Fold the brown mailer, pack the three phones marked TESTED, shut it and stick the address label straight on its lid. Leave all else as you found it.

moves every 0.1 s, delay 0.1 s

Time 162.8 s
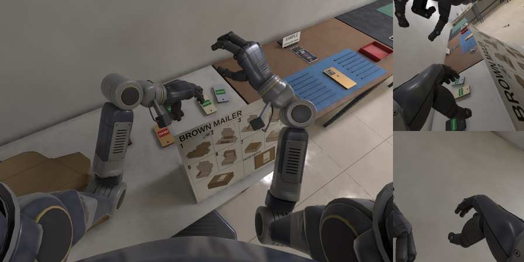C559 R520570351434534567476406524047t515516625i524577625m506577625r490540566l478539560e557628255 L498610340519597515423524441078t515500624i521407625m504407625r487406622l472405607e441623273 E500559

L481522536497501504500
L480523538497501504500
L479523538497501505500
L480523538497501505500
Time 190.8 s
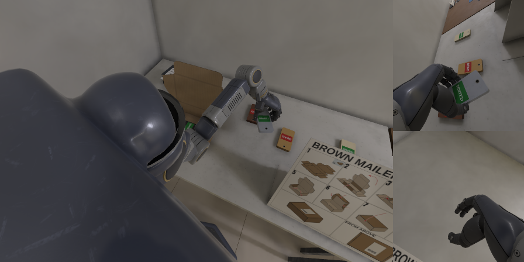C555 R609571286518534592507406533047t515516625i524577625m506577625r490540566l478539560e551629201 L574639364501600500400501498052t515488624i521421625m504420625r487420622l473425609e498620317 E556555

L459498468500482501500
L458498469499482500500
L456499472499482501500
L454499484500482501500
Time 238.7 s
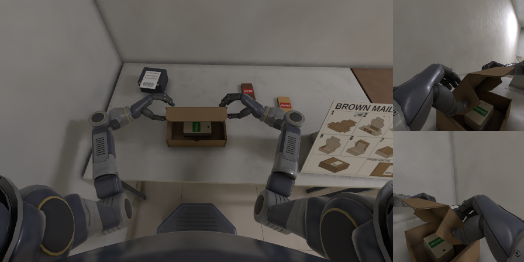C560 R532630350413550500467443575025t515528624i521569625m504568625r488564622l472566609e558627261 L478631350586550500467557424039t515480624i521426625m504426625r487425622l472424609e447627259 E500560

Rt501499500
Ri499499500
R499503497t500499500i500499500 L500502497t501495500i500502500m500501500r500503500l500503500
R501507494t500501500i500499500m500499500 L499506494t501484497i500508499m500504499
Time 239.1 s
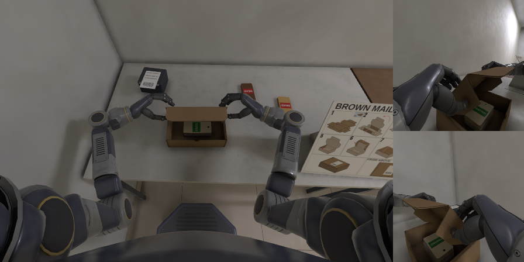C560 R532630350413550500467443575027t515527624i521570625m504569625r488564622l472565609e558627261 L478630350586550500467557424038t515480624i521426625m504426625r487426622l472424609e447627259 E500560

R502511492500499500500t500499500i500501500m500501500r500501500l500502500 L498510492t502472492i499515497m500508498
R501513493t500497500i500503500m500502500r500502500l500503500 L499511492t503473491i499515496m500508498r500505500l500505500
R500513494 L500512494t501492498i500507498m500503500
R499513494i500499500m500501500r500501500 L500513495t500506503i500504500m500502501r500507500l500507500
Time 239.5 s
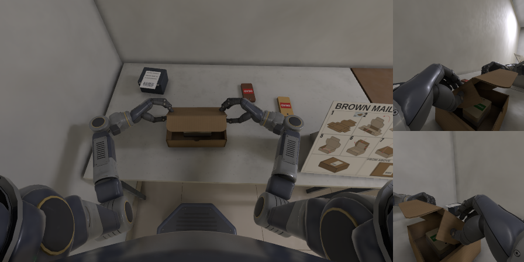C560 R532635348413550499467443575031t514525624i521572626m504570625r488567622l472568609e558627260 L477635347587550500467557425010t515459620i521434624m504432624r487430622l472429609e448628257 E500560

R499510496i500498500 L500511496t499512504i500499501m500500501r500502500
R499505498t501501500 L500506498r500499500
Lt501505501r500502499
Lt501500500i500500501m500501500r500501500l500502500
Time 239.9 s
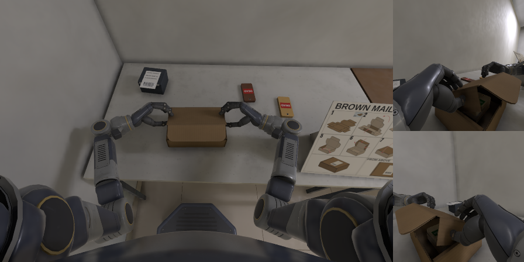C560 R532638346413550499467443575033t514523624i521571626m504571625r488569622l472568609e558627259 L477638346587550501468557424021t514470623i521434625m504433625r488431622l472434609e448628256 E500560

Rt502503500 Lt501500500r500501500
R500500499 L496494498500499501500t501502501i500498501m500499501r500498500l500499501
R503500499t502504500r500498499 L488483497499499502500t501513502i500488501m500489502r500491501l500491501
R504500499 L488473495499498506500t501523501i500478500m500480501r500481501l498476500
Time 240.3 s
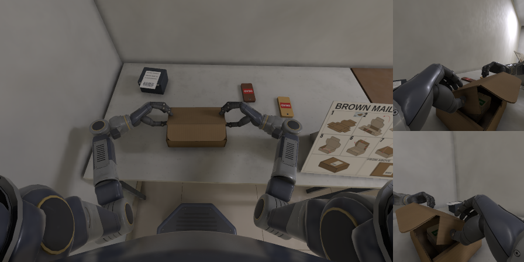C560 R533638346413550499466443575031t515524624i521570626m504571625r488570622l472568609e558627259 L475636346586551501467556424024t514472624i521433626m504432625r488431622l472434610e448628256 E500560

Rr500496499 L497469493500496513500t500524500i500477499m500478499l500477498
L507469490500494517500r500486499
R500500499r500496499 L513470489499494518500t500508499m500493499r500492499l502492498
Rt500500499r500496499 L517471490499495518500r500495499
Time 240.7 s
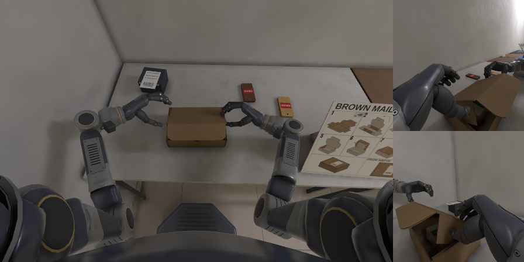C560 R534638346413550499467443575029t516526624i521570626m504571625r488569622l472568609e558627259 L475624343574567506462548421072t515497625i521409625m504409625r487411622l472410609e449628253 E500560

Rr500496499 L519473490499495518500
Rm500499500r500497500 L522477490499494518500
Rt500499500 L526482490500494518500
L529489490500494518500
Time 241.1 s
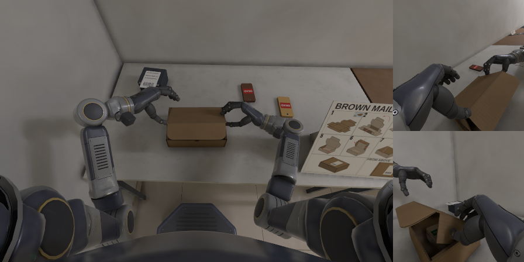C560 R534638347413550499467443575030t515525624i521570626m504571625r488567622l472568609e558627259 L483614339551585510457535417075t515498624i521408625m504408625r487407622l472407608e449628253 E500560

Rt499499501 L531496491499494518500
L532501493499494518500
L532504493499494518500
L531506493500495517500
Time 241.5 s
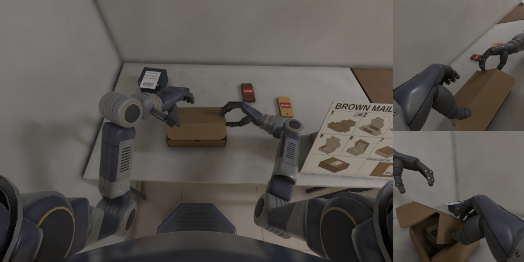C560 R533638347413550499467443575031t515524625i521570626m504571625r488567622l472568609e558627259 L496613335525596512457522413075t515498624i521408625m504408625r487407622l472407608e449627259 E500560

Rr500498500 L531509493500495515500
L526515494500496510500
Rr500499500 L517522496
Rt500501499m500499499 L508520497
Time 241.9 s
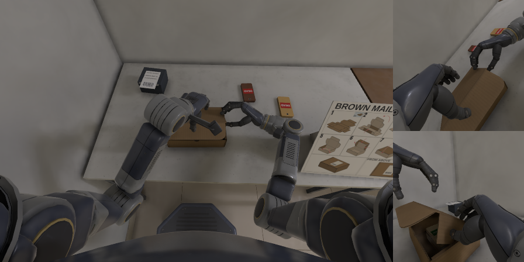C560 R533638347413550499467443575031t515524625i521570626m504571625r488567622l472568609e558627259 L508619333506599513459514410075t515498624i521408625m504408625r487407622l472407608e452626267 E500560

L502509498
hold
Rm500499500
L499500499
R505497502t501490500i500508500m500508500r501513499l500512500
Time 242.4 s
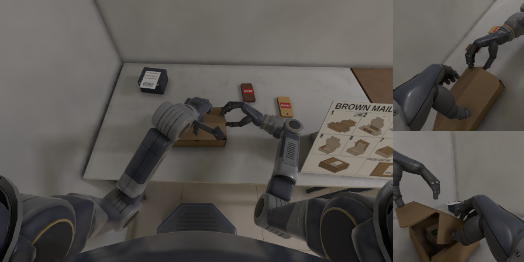C560 R533638347413550499467443575031t514525624i521570626m504570625r488567622l472568609e558627259 L509623333506599513459514410075t515498624i521408625m504408625r487407622l472407608e452627263 E500560

R515493509500499499500t501478500i500517500m500517500r501523499l499521500
R519490517503497496500t500477500i500520500m500525499r501522500l499520499
R514491524507493492500t500485500m500516500r499515500l501511498
R506494527508491490500t500495500m500506500r499506500l501506498
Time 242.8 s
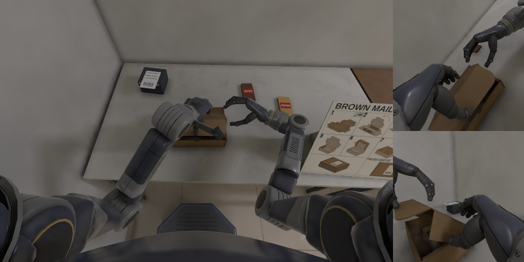C560 R539636351415552498463443573065t515507624i521586626m504587625r488587622l471588610e560626266 L509623333506599513459514410075t515498624i521408625m504408625r487407622l472407608e452627263 E500560

R499497528509490489500m500498501r499502500
R495498528510490488500
R494499528510490488500
R492500527509490488500
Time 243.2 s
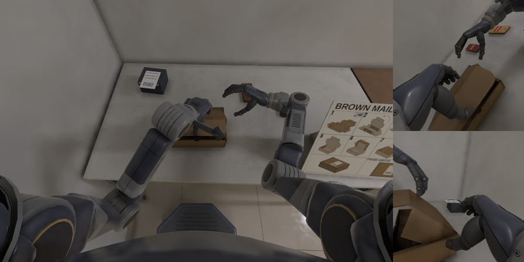C560 R540635363425566494444441558075t515501624i521592626m504592625r487593622l472594608e566618283 L509623333506599513459514410076t515499624i521408625m504408625r487407622l472407608e452627263 E500560

R488501525509490488500 Lt500500501
R483502521509490489500
R477504515510491489500
R473506508510491488500
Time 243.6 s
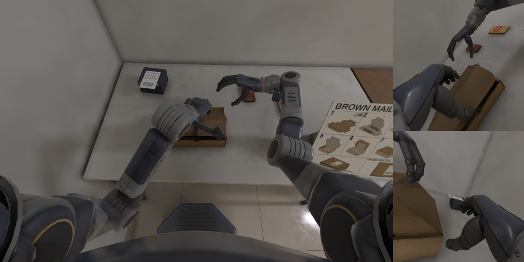C560 R535637374438579493426446540075t515502624i521592626m504592626r487593622l472594607e568607297 L509623332506599513459514410075t515499625i521408625m504408625r487407622l472407608e451627262 E500560

R471507501509490488500
R471508497509490489500 Lt500500499
R471509497510490489500
R473513497509491490500
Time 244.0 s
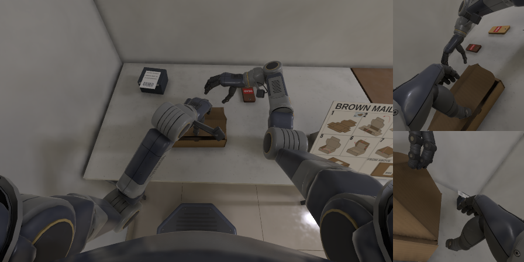C560 R524641376454589497413456521075t515502624i521592626m504592626r487593622l472594607e564604301 L509623332506599513459514410075t515498625i521408625m504408625r487407622l472407608e452627262 E500560

R475519496507493492500
R481524496504496495500 Lt501500500
R489525498
R496519495
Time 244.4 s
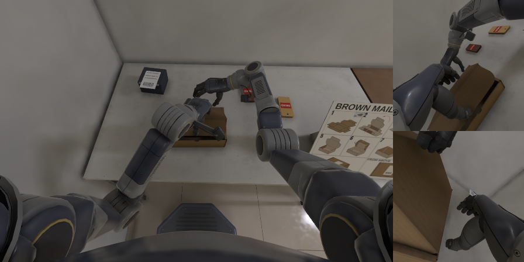C560 R514649376466594502406466506075t515502624i521592626m504592626r487593622l472594607e559605301 L509623332506599513459514410075t515498624i521408625m504408625r487407622l472407608e452627263 E500560

R499508490
R500501489
R500499493
R500499497
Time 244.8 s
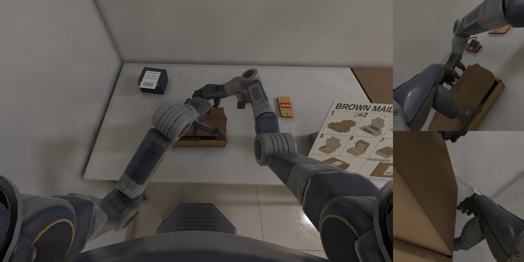C560 R513655373466594502406466506075t515502624i521592626m504592626r487593622l472594607e558607298 L509623332506599512459514410075t515499624i521408625m504408625r487407622l472407608e452627262 E500560

hold
hold
Lt499500500
hold
R500498498
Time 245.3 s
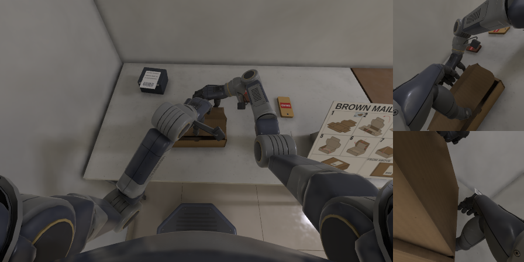C560 R513654372466594502406466507075t515502624i521592626m504592626r487593622l472594607e558608298 L509623332506599512459514410075t515499624i521408625m504408625r487407622l472407608e452627262 E500560

hold
Lt499499501
Rt500500501
hold
hold
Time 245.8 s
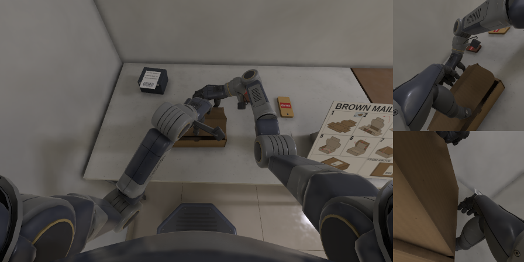C560 R513654372466594502406466506076t514501625i521592626m504592626r487593622l472594607e558608297 L509623332506599512459514410075t515498625i521408625m504408625r487407622l472407608e452627262 E500560

R499499499t501501500 L499502498508500497500
L499504496515500494500
L498505495517500492500t500500499
L498506496518500492500
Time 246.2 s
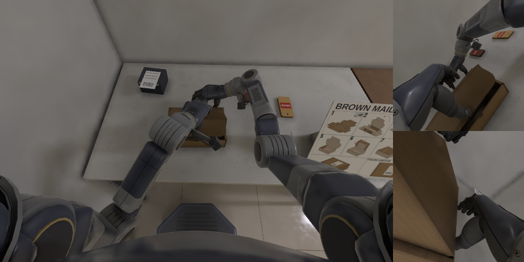C560 R513654372466594502406466506075t515502625i521592626m504592626r487593622l472594607e558608297 L509624332512596526460529413075t514498625i521408625m504408625r487407622l472407608e450628253 E500560

L498509499517500493500
L498512502514500494500t501499500
L498513506508500496500t502498500
L499512509
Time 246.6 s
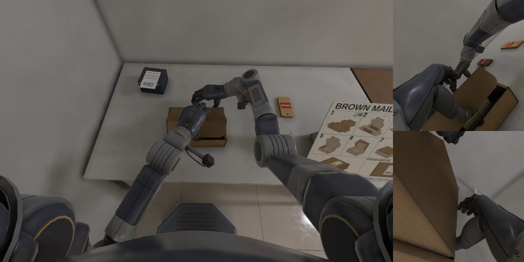C560 R513654372466594502406465506075t514502625i521592626m504592626r487593622l472594607e558608298 L509628333521587546464550421077t514500624i521408625m504408625r487407622l472407608e449627230 E500560

L500511511498500501500t502497500
L501511513494500503500t501496501
Rt502500500 L502510514491500504500
Rt502500499 L502509513490500504500
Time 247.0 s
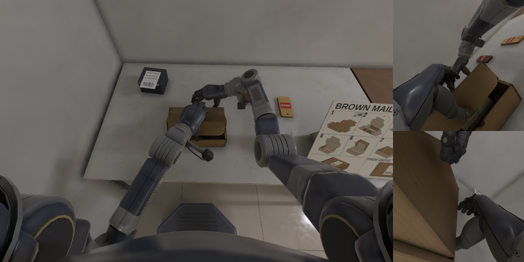C560 R513654372466594502406466506075t514502625i521592626m504592626r487593622l472594607e558608298 L509633339518589541463545419077t516501624i521408625m504408625r487407622l472407608e449627234 E500560

L501507507492500504500t499495501
L501507502494500503500t499494501
Rt501499500 L501507499495500502500
L501507498495500502500t499494500
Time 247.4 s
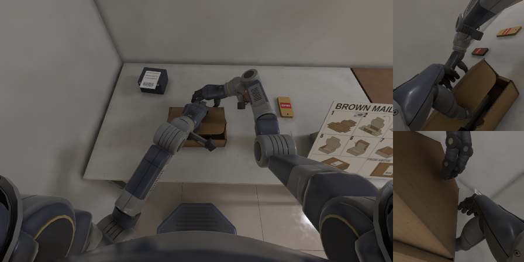C560 R513654372466594502406466506074t515502624i521592626m504592626r487593622l472594607e558608298 L509636341514595529461532414077t516500624i521408625m504408625r487407622l472407608e450628245 E500560

L501507498495500503500t499494500
L501506499495501503500t498495500
L501507498496501502500
L501508497497500502500
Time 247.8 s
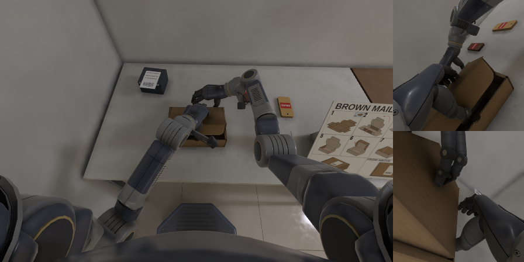C560 R513654372466594502406466506075t515502624i521592626m504592626r487593622l472594607e558608298 L509639340510597522459524412075t516498624i520407625m504408625r487407622l472407608e450628249 E500560

Rt502499501 L501508496496500502500
L501508495496500502500i501503501
L501507494495500502500
Rt503501500 L501507493494500502500
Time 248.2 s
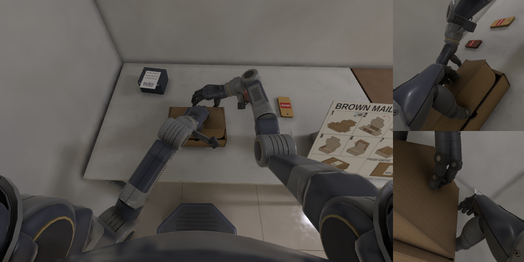C560 R513654372466594502406466506077t514500625i521592626m504592626r487593622l472594607e558608298 L509641339508598518460520411077t516498624i520406625m504407625r487407622l472407608e450628250 E500560

L501506492494501503500i501504500
L501505491494501503500m501503500
Rt501501500 L501505491494501503500t499498500i501505500
Rt499501500 L501505492494501503500t499499500i501505501m501505500
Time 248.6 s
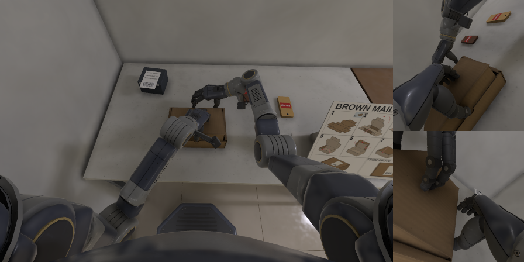C560 R513654372466594502406466506076t517501624i521592626m504592626r487593622l472594607e558608298 L509643336505599511459512410074t514495625i521407625m504405625r487407622l472407608e450628252 E500560

Rt498500500 L501505494494501503500t500502500
L501504496493500503500t501503500m500504501
Rt499500500 L501505497493500503500t501503500
L501504498494500503500
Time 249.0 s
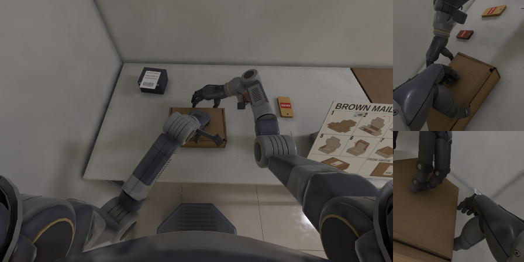C560 R513654372466594502406466507075t515501624i521592626m504592626r487593622l472594607e558608298 L510644334501600502459503409072t514497625i522410626m504408625r487407622l472407608e451628256 E500560

L500504498494500503500i499499500
L500504499495500502500t500501500i499497500
L500504499496500501500
hold
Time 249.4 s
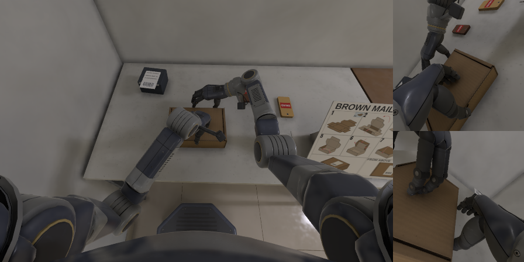C560 R513654372466594502406466507075t515501624i521592626m504592626r487593622l472594607e558608298 L510646334498600495459495409074t515498625i521409626m504408626r487407622l472407608e452627261 E500560

Lm500502500
hold
hold
R500485499t500508500i500493500m500492500r500492500l501492502 L497488501t500492500i500506500m500509500r500508500l500513502e498498511
R502470498t500512500i500489500m500488500r500488500l501489502 L491475504500500500500t500489500i500510500m500512500r500512500l500517502
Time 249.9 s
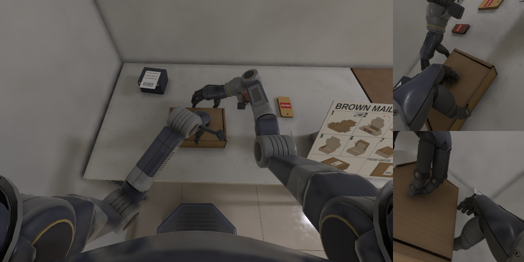C560 R513654372466594502406466507075t515502624i521592626m504592626r487593622l472594608e558608298 L510646334498600494459493409074t515498625i521408626m504409625r487408622l472407608e452627261 E500560

R509462497500501500500t500512500i500489500m500488500r500488500l500489501 L480472514505498499500t500489500i500510500m500512500r500512500l500515501
R517463495500503500500t500511500i500489500m500488500r500488500l500489500 L470479521509497498500t500490500i500510500m500512500r500512500l500510500
R530473492500506500500t500510500i500488500m500488500r500488500l500489500 L462488525511496497500t500490500i500511500m500510500r500511500l500504500
R541485489500508500500t500509500i500488500m500487500r500488500l500489500 L460495527512495496500t500491500i500507500m500505500r500505500l500503500
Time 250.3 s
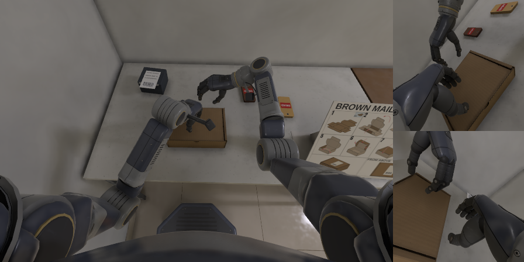C560 R518638371466594504407466510045t515516625i521577626m504576626r487577622l473578609e560609296 L500635341500600503462503408046t515485625i521421626m504425625r487423622l472426609e450626264 E500560

R546495489500509500500t500509500i500487500m500487500r500487500l500489500 L460498528512495496500t500497500i500507500m500503500r500504500
R547499489500509500500t500510500i500486500m500487500r500487500l500489500 L460499528511495497500t500496500
R545501490499509500500t500511500i500493500m500494500r500494500 L460499527511495497500t501493498i500507498m500503499
R541501490499508500500t500511499i500494499m500495499r500495500l500494500 L460498527512495497500t500498500i500501500m500501500
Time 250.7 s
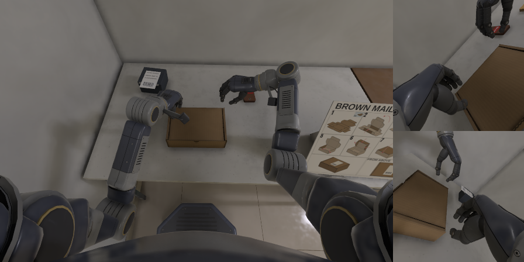C560 R539636367467594509409465523018t515528625i521561626m504560626r487561622l472564609e566615289 L482635355505598520469520407033t515478625i521430626m504430625r488429622l472428609e449628257 E500560

R533500492500507500500t500506498i499494498m500496498 L460499527512495497500i500499500
R525500494500505500500t500502500i500498500m500498500 L460499527512495497500
R514500496500503499500t500504499i500498499m500499499 L460499528512495496500
Rt501514496i500494498m500497499 L460499528512495496500
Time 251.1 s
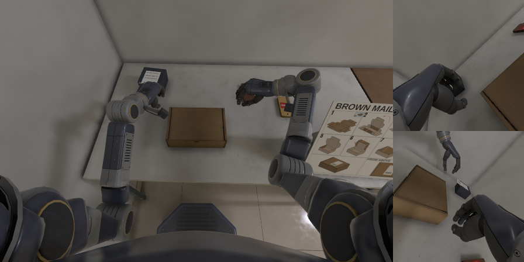C560 R552636364467594511412465531006t515535624i521556625m504556625r487558622l472560609e570617284 L464634368507592537477538410031t515477625i521430626m504430625r488429622l472428609e448628255 E500560

Rt499500500i500499500m500501500 L461499526512495497500
Rt500506498i500497499m500498500 L464499524511496497500
R499499499t499495502i500503501m500502501 L471499520509496498500
Rt500496502 L479499515506497498500
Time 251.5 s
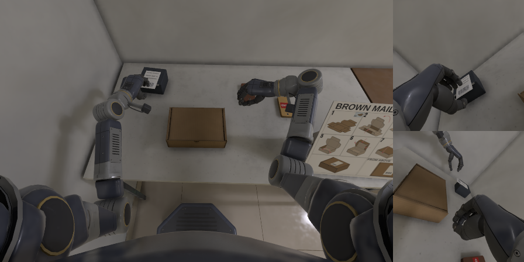C560 R553636364468594512412466532000t515541622i521553624m504555625r487558622l472560609e570617284 L448633380509585553486553417031t515477625i521430626m504430625r488429622l472428609e446627258 E500560

L489499507504498499500
L496499501
hold
hold
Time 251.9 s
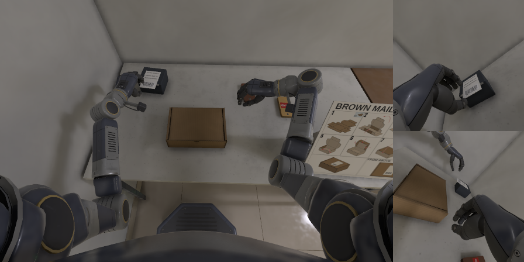C560 R552636364468594512411466532005t515536625i521556625m504556625r487558622l472560609e570617284 L444633383508582557488557419031t515477625i521430626m504430625r488429622l472428609e445627259 E500560

L502509501507501499500
L502518503513501498500
L501519503513500498500
L500515502511500498500
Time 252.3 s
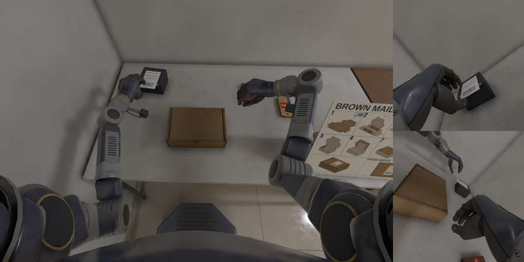C560 R552636364468594512412466532005t515536625i521556625m504556625r487558622l472560609e570617284 L445638385510574566489567427031t515477625i521430626m504430625r488429622l472428609e446627257 E500560

L500514502509500498500
L500513503509500499500
L500512506510500499500
L501512508511500499500
